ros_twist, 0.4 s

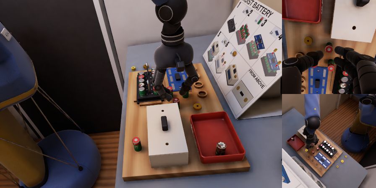R 578 -639 98, 0 0 -100, -89 45 0, 26, tips 0 -25 177, 15 23 178, -15 23 178. Base. Camera 286 -1038 515, 30 71 -64, 86 -50 -15

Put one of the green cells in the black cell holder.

twist: {linear: {x: 0.002, y: 0.002, z: -0.053}, angular: {x: 0.00, y: 0.00, z: 0.00}}
gripper: {position: 0.026}
thumb: {thumb_x: 0.000, thumb_y: 0.000, thumb_z: 0.000}
index: {index_x: 0.000, index_y: 0.000, index_z: 0.000}
middle: {middle_x: 0.000, middle_y: 0.000, middle_z: 0.000}
cmd_vel: {linear: {x: 0.000, y: 0.000}, angular: {z: 0.000}}
